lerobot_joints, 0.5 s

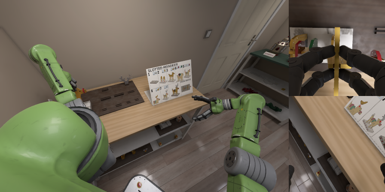R joints 1 31 47 25 102 -132 33, 624 -12 141, -9 78 -62, 89 34 29, 126, tips 18 -74 147, 18 74 147, -18 74 147, -18 -74 147. L joints 72 24 81 19 63 -148 135, 263 714 225, 10 18 -98, 83 -56 -2, 0, tips 19 8 146, 18 -8 146, -18 -8 146, -18 8 146. Torso joints 664. Base. Head 33 45. Camera 102 46 664, 59 38 -71, 54 -84 0
{"right_j1.pos": 1.2, "right_j2.pos": 31.2, "right_j3.pos": 47.4, "right_j4.pos": 25.5, "right_j5.pos": 101.7, "right_j6.pos": -132.1, "right_j7.pos": 32.7, "right_grip.pos": 100, "right_thumb_x.pos": 18.4, "right_thumb_y.pos": -73.8, "right_thumb_z.pos": 146.7, "right_index_x.pos": 18.4, "right_index_y.pos": 73.7, "right_index_z.pos": 146.7, "right_middle_x.pos": -18.4, "right_middle_y.pos": 73.7, "right_middle_z.pos": 146.7, "right_ring_x.pos": -18.4, "right_ring_y.pos": -73.7, "right_ring_z.pos": 146.7, "left_j1.pos": 71.8, "left_j2.pos": 24.4, "left_j3.pos": 81.4, "left_j4.pos": 18.9, "left_j5.pos": 62.6, "left_j6.pos": -147.7, "left_j7.pos": 135.0, "left_grip.pos": 0, "left_thumb_x.pos": 18.6, "left_thumb_y.pos": 7.8, "left_thumb_z.pos": 145.9, "left_index_x.pos": 18.4, "left_index_y.pos": -8.3, "left_index_z.pos": 145.8, "left_middle_x.pos": -18.4, "left_middle_y.pos": -8.1, "left_middle_z.pos": 145.8, "left_ring_x.pos": -18.4, "left_ring_y.pos": 8.1, "left_ring_z.pos": 146.1, "t1.pos": 664.4, "forward.pos": 0.0, "left.pos": 0.0, "turn_left.pos": 0.0, "pan.pos": 32.5, "tilt.pos": 45.0}

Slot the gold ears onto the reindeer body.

{"right_j1.pos": 1.1, "right_j2.pos": 31.3, "right_j3.pos": 47.4, "right_j4.pos": 25.5, "right_j5.pos": 101.7, "right_j6.pos": -132.0, "right_j7.pos": 32.7, "right_grip.pos": 100, "right_thumb_x.pos": 18.4, "right_thumb_y.pos": -73.8, "right_thumb_z.pos": 146.7, "right_index_x.pos": 18.4, "right_index_y.pos": 73.6, "right_index_z.pos": 146.7, "right_middle_x.pos": -18.4, "right_middle_y.pos": 73.6, "right_middle_z.pos": 146.7, "right_ring_x.pos": -18.4, "right_ring_y.pos": -73.6, "right_ring_z.pos": 146.7, "left_j1.pos": 71.7, "left_j2.pos": 24.2, "left_j3.pos": 80.9, "left_j4.pos": 19.4, "left_j5.pos": 62.1, "left_j6.pos": -147.1, "left_j7.pos": 134.5, "left_grip.pos": 0, "left_thumb_x.pos": 18.6, "left_thumb_y.pos": -0.2, "left_thumb_z.pos": 141.8, "left_index_x.pos": 18.4, "left_index_y.pos": 3.6, "left_index_z.pos": 140.7, "left_middle_x.pos": -18.4, "left_middle_y.pos": 3.9, "left_middle_z.pos": 140.8, "left_ring_x.pos": -18.4, "left_ring_y.pos": -4.9, "left_ring_z.pos": 140.1, "t1.pos": 664.3, "forward.pos": 0.2, "left.pos": 0.0, "turn_left.pos": 0.0, "pan.pos": 32.5, "tilt.pos": 45.0}
